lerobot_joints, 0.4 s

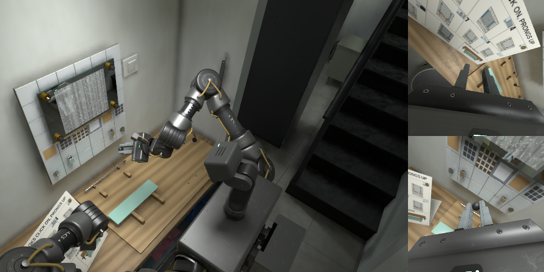R joints 126 14 -112 127 -68 -39 -25, 574 -69 388, 84 21 -49, 47 -73 49, 17. L joints 129 39 -125 139 -58 -12 -132, 466 239 267, 41 -11 -91, 61 -70 36, 30. Torso joints 764. Base. Camera -57 506 1315, 31 -64 -70, -84 -54 12
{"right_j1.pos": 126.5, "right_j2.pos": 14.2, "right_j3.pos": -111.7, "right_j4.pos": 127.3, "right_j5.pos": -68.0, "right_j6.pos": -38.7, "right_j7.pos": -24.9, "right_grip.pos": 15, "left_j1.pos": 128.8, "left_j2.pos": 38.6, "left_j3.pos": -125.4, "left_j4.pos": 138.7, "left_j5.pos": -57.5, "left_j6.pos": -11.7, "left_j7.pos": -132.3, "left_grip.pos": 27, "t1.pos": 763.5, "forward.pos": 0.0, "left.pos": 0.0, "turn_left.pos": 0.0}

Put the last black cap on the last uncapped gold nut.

{"right_j1.pos": 131.7, "right_j2.pos": 7.7, "right_j3.pos": -109.8, "right_j4.pos": 116.6, "right_j5.pos": -67.7, "right_j6.pos": -42.9, "right_j7.pos": -36.3, "right_grip.pos": 8, "left_j1.pos": 129.0, "left_j2.pos": 38.6, "left_j3.pos": -125.3, "left_j4.pos": 138.6, "left_j5.pos": -57.5, "left_j6.pos": -11.4, "left_j7.pos": -132.4, "left_grip.pos": 27, "t1.pos": 762.0, "forward.pos": 0.0, "left.pos": 0.0, "turn_left.pos": 0.0}
